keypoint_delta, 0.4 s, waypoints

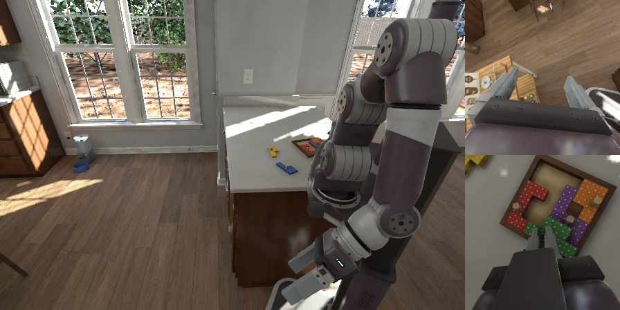R 577 711 1329, -46 82 33, 58 0 82, 14. L 130 461 292, -68 73 -8, 33 40 85, 94. Base. Camera 769, 1 51 86, 100 -1 0

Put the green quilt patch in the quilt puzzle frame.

R500510500508501511492501488 L500500500500500500500500500 B500500500
